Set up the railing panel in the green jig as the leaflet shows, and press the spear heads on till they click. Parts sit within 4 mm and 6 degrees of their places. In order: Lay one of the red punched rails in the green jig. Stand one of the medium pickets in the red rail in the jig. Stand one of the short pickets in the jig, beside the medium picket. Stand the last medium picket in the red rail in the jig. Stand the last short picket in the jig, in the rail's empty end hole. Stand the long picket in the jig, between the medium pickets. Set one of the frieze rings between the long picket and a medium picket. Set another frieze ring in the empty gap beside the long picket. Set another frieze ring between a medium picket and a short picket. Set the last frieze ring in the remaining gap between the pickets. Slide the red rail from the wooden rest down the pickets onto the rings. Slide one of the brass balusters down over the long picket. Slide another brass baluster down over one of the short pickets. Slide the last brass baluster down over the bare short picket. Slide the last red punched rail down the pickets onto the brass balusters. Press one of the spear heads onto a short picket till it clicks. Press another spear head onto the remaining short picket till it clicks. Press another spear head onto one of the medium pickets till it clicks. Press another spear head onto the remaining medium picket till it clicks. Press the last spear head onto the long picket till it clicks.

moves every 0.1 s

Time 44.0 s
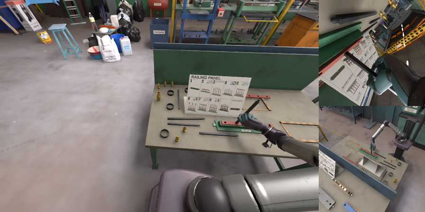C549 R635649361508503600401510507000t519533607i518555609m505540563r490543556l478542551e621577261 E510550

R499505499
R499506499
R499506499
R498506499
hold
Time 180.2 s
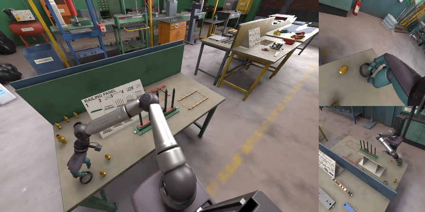C545 R401674302500600500461500408017t515531624i524563626m506562625r490541566l479539560e489598356 E469545

hold
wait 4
R502505500
R502512500
R502521500
R501525499
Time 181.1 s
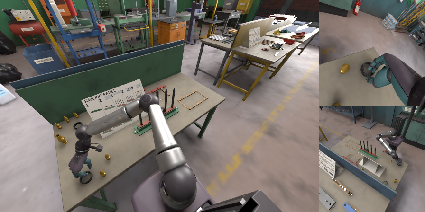C545 R401677302500600500461500408017t515531624i524563626m506562625r490541566l479539560e488600356 E469545

R501522499
R501516500
R501508500
hold
hold
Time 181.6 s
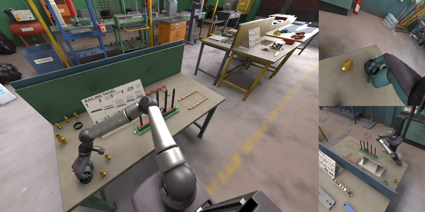C545 R401684302500600500461500408017t515531624i524563626m506562625r490541566l479539560e487603356 E469545

hold
Rt500505500i500494500m500495500
hold
Rt500505500i500494500m500495500
Rt500505500i500493500m500495500
Rt500504500i500493500m500495500
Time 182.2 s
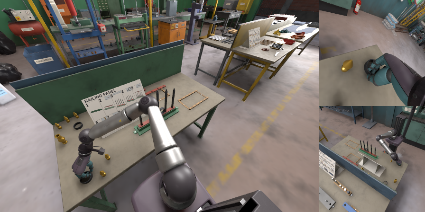C545 R401684302500600500461500408005t515537625i524556626m506556626r490541566l479539560e487603356 E469545

Rt500501500i500499499m500495500
Rt500505498i499496498m500498499
Rt501511496i498494497m500497497r500500498l500501498
Rt501515495i498492498m500496497r500500497l501500497
Rt501511496i499494498r500500497l501500497
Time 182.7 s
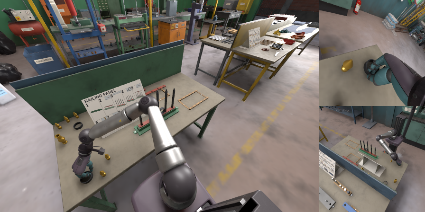C545 R401684302500600500461500408001t515538624i524553626m507554625r490541564l479539558e487603356 E469545

R501499500r500500497l501500497
Rr500500497
Rr500500497l500500498
Rr500500497l500500498
hold
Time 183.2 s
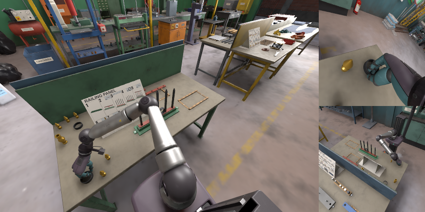C545 R401684302500600500461500408001t515537624i524553626m507554625r490540559l479539554e487603356 E469545

Rr500501497l500501498
hold
R501496500
R502493500t502511497r499501499l500501499
R502486501
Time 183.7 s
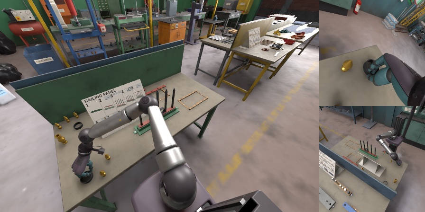C545 R401683302500600500461500408001t515538624i524553626m507555625r490542557l478541552e488603356 E469545

R503479502501500500500
R505470506502500499500
R509462510504499498500
R516457516506497497500t502511496i498494498m499493497r500501499l500501499e516471497
R523455521509495497500t502513495i498493497m499493496e520468496
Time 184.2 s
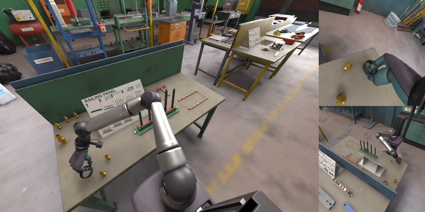C545 R405669306502600505463506407001t515538624i524554626m507555626r490543556l478542551e491594356 E469545

R531457527511493497500t502514495i498492497m499492496
R538460531513491496500
R545467534514488496500
R551473535514486496500
R556481535514483497500
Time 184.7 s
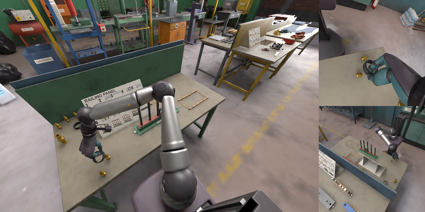C545 R422654320504597525479525406001t515539624i525553626m507555625r490543556l478542550e505580353 E469545

R559487534514482497500
R561493533514480497500
R562498533514480497500e549487492
R562501534514479497500e551490491
R563504535514478497500e553492489
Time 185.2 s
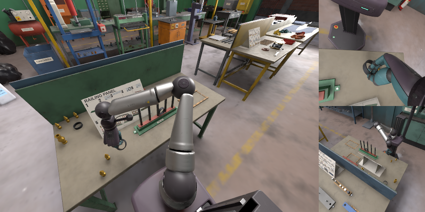C545 R447652336497589545507545411001t515539624i525553626m507555625r490543556l478542550e526572350 E469545

R562505535514477497500e554493485
R562506536515477497500e555495482
R560506537515478498500
R559506539515478498500
R557506541516478499500
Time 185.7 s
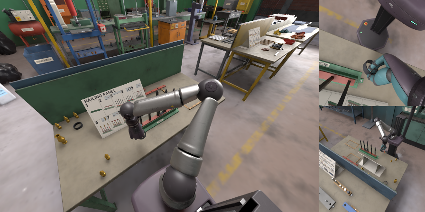C545 R472654353481578559536562430001t515539624i525553626m507555625r490543556l478542550e550570342 E469545

R556507543516478499500
R552507546517479501500e560513465
R548507548517481503500
R540507547517484504500
R531507545515487505500
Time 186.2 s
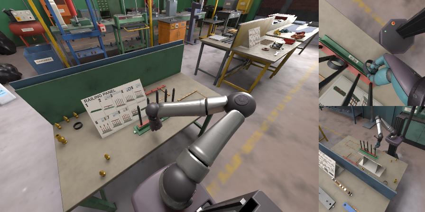C545 R492656373460561568549577460001t515539624i525553626m507555625r490543556l478542550e574575327 E469545

R520507540512490505500
R511507536509493505500t503513495m499492495
R502507527506496503500
R497505520504498502500
R494503511
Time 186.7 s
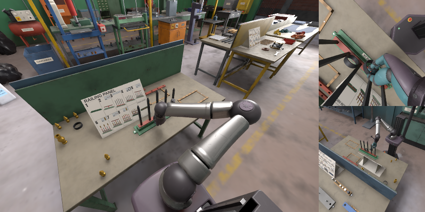C545 R495659386451551571548583473001t516538624i525554626m507554625r490543556l478542550e581582324 E469545

R496501507
R497501502
hold
hold
R500499499
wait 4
R499499499e501504502
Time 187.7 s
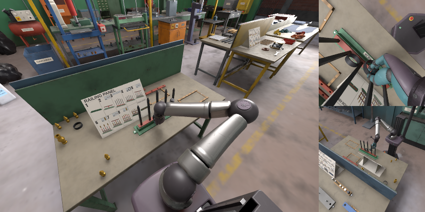C545 R494659388451551571548583473001t516538624i525554626m507554624r490543556l478542550e580582326 E469545

Re501504502
hold
hold
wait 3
R499500500
R497501502
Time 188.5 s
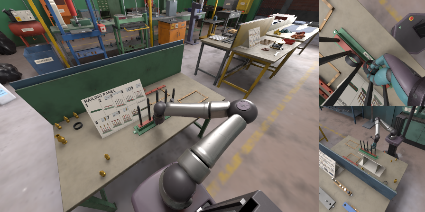C545 R494660388451551571548583473001t516538624i525554626m507554624r490543556l478542550e580584326 E469545

R495502506501501500500t502514495m499493497
R492503510502502501500
R491503511503502502500
R491502510504501503500
R493502507507500505500
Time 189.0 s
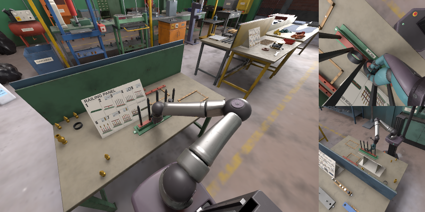C545 R490661392452547574546585475001t516538624i525554626m507554625r490543556l478542550e578585330 E469545

R496501505509500506500
R499502502512500509500
R501503499514500510500
R502503497515500511500
R503502496515500511500
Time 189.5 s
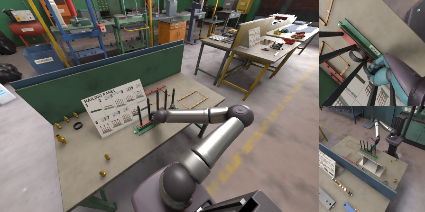C545 R490662393447526580534594492000t516538624i525554626m507554625r490543556l478542550e583592328 E469545

R502502496512500509500
R501501497508500506500
R500500498504500503500
hold
hold
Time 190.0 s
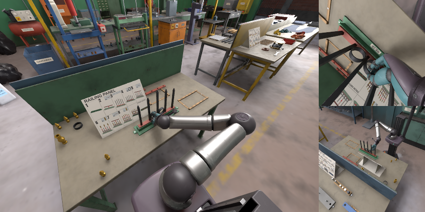C545 R490662393445515582527596501000t516538624i525554626m507554625r490543556l478542550e588601325 E469545

hold
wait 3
R500500499501500501500
R500500499502499501500
R501501498502499501500
R501501498503498501500
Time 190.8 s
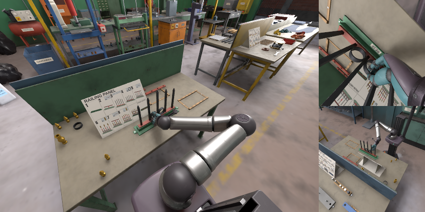C545 R490662393445513582526597502000t516538624i525554626m507554625r490543556l478542550e589603324 E469545

hold
hold
R500500499
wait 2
Rt501510497i498494498m499495498
Rt500504499i499498499m500498499
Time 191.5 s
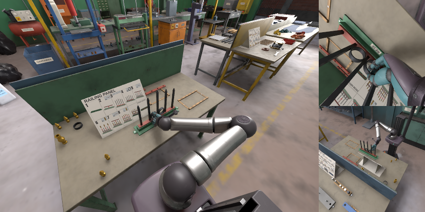C545 R490662392443511582525597504001t516538624i525554626m507554625r490543556l478542550e590604324 E469545

Rt500499500i500501500m500501500
Rt500497500i500503500m500503500
Rt500495500i500505500m500505500
hold
Rt500499500i500505500m500503500r500499502l500499501
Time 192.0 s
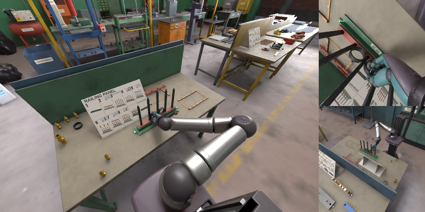C545 R490662392443511582525597504011t515533624i524558626m507559625r490543556l478542550e590604323 E469545

Rr500497503l501498505
Rr500498506l500499504
Rr500499504l501499505
Rt500499500l501499504
Ri499499499r500500502l501499504
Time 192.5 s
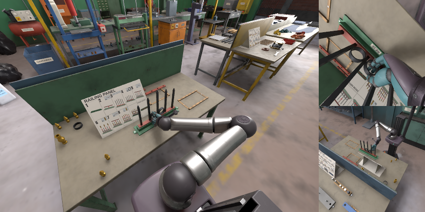C545 R490662392443511582525597504013t515533624i524561626m507560625r490540562l478540557e590604324 E469545

Rr500500502
Rr500500502
Rt500498500i500502500m500503500r500500502
R501500497r500500502
R503499494r500500502
R506498489
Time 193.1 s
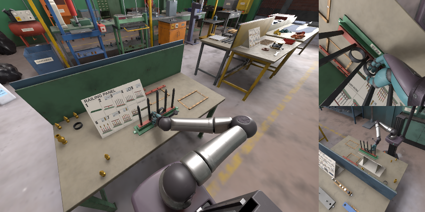C545 R490662392443511582525597504017t515531624i524562625m507563625r490540565l479539559e590604323 E469545

R508496484499500499500
R507491477499498496500e505483485
R503484472498497493500e500470487
R495475468497495490500
R487468466497493486500
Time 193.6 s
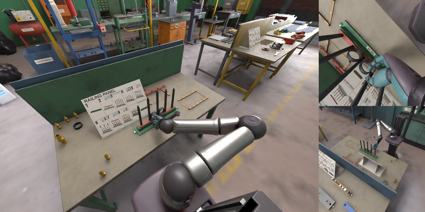C545 R492658382442517580531595503017t515531624i524562625m507563625r490540566l479539559e591595318 E469545

R476462466497490483500
R466460467498486481500e459433504
R456461469500482480500e455442509
R449464472502479480500e454453513
R444469476505476481500
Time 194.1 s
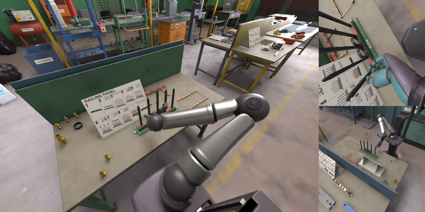C545 R478643369434535566555583510017t515531624i524562625m507563625r490540566l479539559e575568320 E469545

R440475479507473482500
R437482484509471484500
R435488487511470485500
R433493491513469486500
R432496493514469486500e444494527
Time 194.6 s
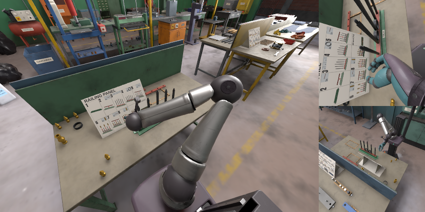C545 R451635361421546541562564545017t515531624i524562625m507563625r490540566l479539559e553558329 E469545

R431498496514469486500e444499526
R431500497514470486500e444503525
R430501499514471485500e443506522
R430502499514471485500
R430503499514472485500
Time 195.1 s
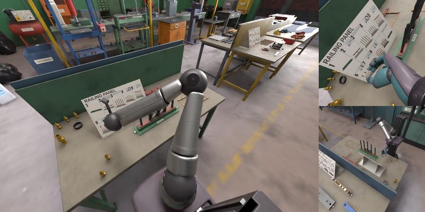C545 R421636359420558516544539581017t515531624i524562625m507563625r490540566l479539559e528559339 E469545

R430503500514472484500
R430503500513472483500
R430504501512472483500e444520511
R430506502512473482500e443524510
R430509503512473481500e441528507
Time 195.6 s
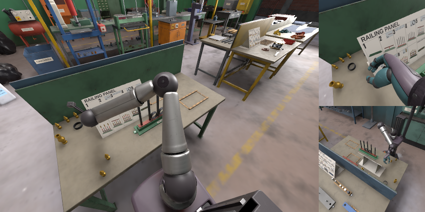C545 R394638359433574499516517597017t515531624i524562625m507563625r490540566l479539559e504566344 E469545

R431512505511472480500e439532503
R433516508511472479500e439537500
R437522512510472479500
R441529516511473479500
R449536521510475479500
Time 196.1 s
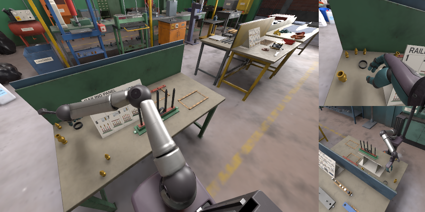C545 R365646361462592489477502597017t515531624i524562625m507563625r490540566l479539559e478581344 E469545

R457542525511477480500
R468546527510479482500
R476546527509482485500
R485541526507486488500
R491534522506490491500
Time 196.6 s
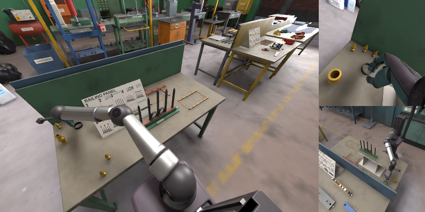C545 R349666372494600496445500584017t515531624i524562625m507563625r490540566l479539559e457603336 E469545

R497525517504494494500
R500516511503496496500
R502508506
hold
R502500501
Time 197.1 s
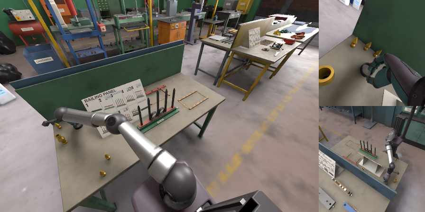C545 R348673377500600500440501580017t515531624i524562625m507563625r490540566l479539559e452611332 E469545

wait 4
R502498500
hold
hold
R502499500
hold
hold
R503505499
R503512499
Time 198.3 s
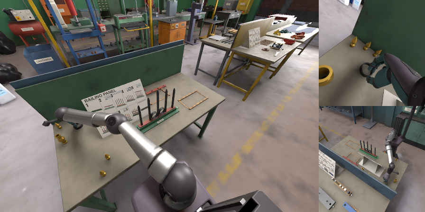C545 R349674378500600500440500580017t515531624i524562625m507563625r490540566l479539559e452611333 E469545

R503520499
R502524499
R502522499
R502516499
hold
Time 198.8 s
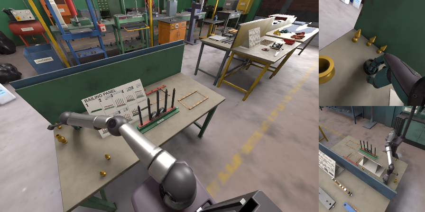C545 R349683378500600500440501580017t515531624i524562625m507563625r490540566l479539559e452615333 E469545

hold
hold
R502499500t500505500i500496500m500495500
hold
Rt500505500i500496500m500495500
Rt500504500i500496500
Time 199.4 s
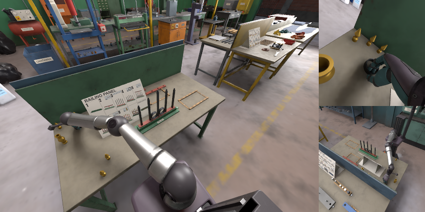C545 R349684378500600500440500580009t515535624i524559625m507559625r490540566l479539559e452616333 E469545

Rt500504500i500496500m499500500
Rt500504500i500496500
Rt500504500i500495500
Rt500504498i499498499m500497499
Rt501509496i499496498m500494498r500500497l500500498
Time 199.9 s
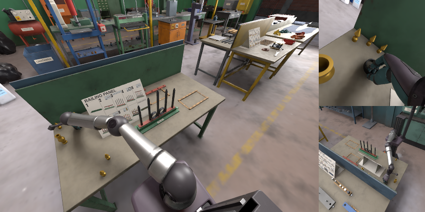C545 R349684378500600500440500580004t515538625i524555626m506559625r490540566l479539559e452616333 E469545

Rt501514494i498494497m500492497
Rm500494497r500500497l501500497
Rt501509497i499496498m500496498r500500497
Rl501501498
Rr500500497l500500498
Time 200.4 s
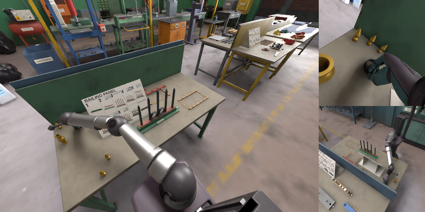C545 R349684378500600500440500580002t515539624i523555625m507557625r490540561l479540555e452616333 E469545

Rl500500498
Rr500501497l500500498
hold
R501496499r500501498l500501498
R501493499501500501500
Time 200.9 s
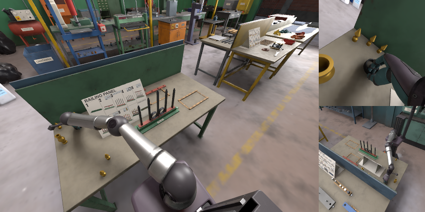C545 R349683378500600500440500580002t515539624i523555625m507557625r490541558l478540552e452616333 E469545

R501486500
R502480501503501501500r500501499l500501499
R501474502506501502500
R501469502511501504500
R501464503517500507500r499501499
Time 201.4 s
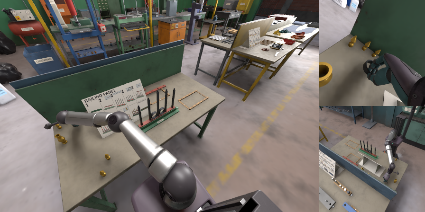C545 R349674379497600509441491580002t515540624i523555625m507557625r490542556l478542551e454609334 E469545

R502462503522499509500t501510497i499494498m499495498
R504461502527498512500t501511496m499494497
R506461498529496515500t501512496i499493498r500501500
R511460492530492517500e518460502
R515459485528487517500e523463505
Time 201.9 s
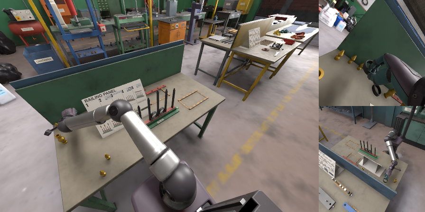C545 R350657380477586546442450565001t515540624i524555625m506557625r490543556l478542551e460591335 E469545

R521459476526481515500e530464509
R527461469523477513500e537465511
R535467462520472508500e544466513
R541474459517470503500e550467514
R548483460514468496500
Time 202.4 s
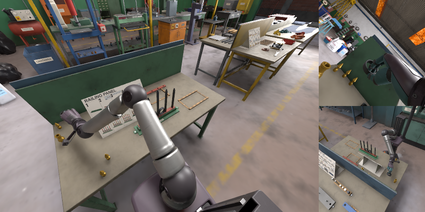C545 R360643368449565556436428526001t515540624i524555625m506557625r490543556l478542551e477576340 E469545

R553491462512468490500
R557500468512469484500
R560505473512471480500
R562510481512475475500e558474495
R563512487512478472500e556477492
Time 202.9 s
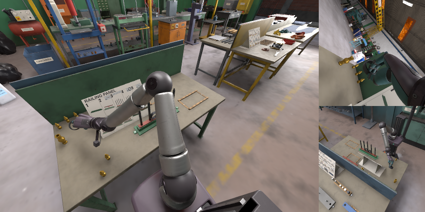C545 R386644353444571543417448479001t515540624i524555625m506557625r490543556l478542551e501562340 E469545

R562513493514481470500e551480489
R561513498515483469500e545483488
R559513502516485468500e536484486
R557511504516487467500e527483483
R554510506518490466500e514480477
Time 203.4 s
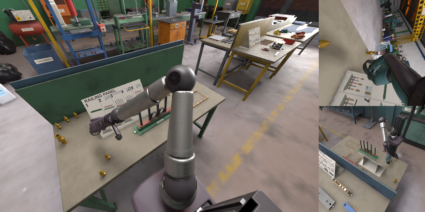C545 R412650353470581550412497452001t515540624i524555625m506557625r490543556l478542551e518553334 E469545

R551508506518491467500e502477472
R546506506518492469500e491476468
R541505506517494471500e484478467
R533503504515495475500t502511496i498493497m500493497e482482471
R526501504513496480500e483487476
